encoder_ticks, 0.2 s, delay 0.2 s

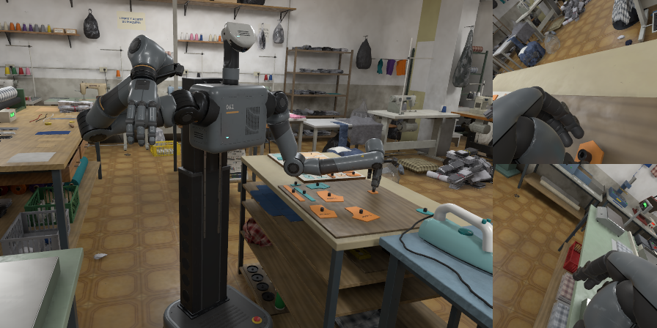R joints -37 69 73 139 77 -103 49, 331 -490 399, 0 0 -100, 82 -57 0, 96, tips 17 -13 122, 29 106 123, 6 107 125, -18 107 121. L joints 10 14 33 90 -29 -98 75, 378 618 46, 0 -1 -100, 38 -92 1, 27, tips 17 -25 124, 26 -69 125, 6 -69 124, -13 -41 67. Torso joints 710. Base. Camera 1131 -904 583, -70 65 -28, 67 74 4
1625,2834,2880,3627,2920,881,2606,96,17,-13,122,29,106,123,6,107,125,-18,107,121,2157,2207,2423,3071,1714,935,2897,27,17,-25,124,26,-69,125,6,-69,124,-13,-41,67,710,0,0,2048

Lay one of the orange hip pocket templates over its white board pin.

1625,2835,2880,3626,2920,881,2606,96,17,-13,122,29,106,124,6,107,125,-18,107,121,2153,2207,2419,3066,1717,941,2905,19,17,-30,124,26,-64,125,6,-65,124,-13,-41,67,710,0,0,2048
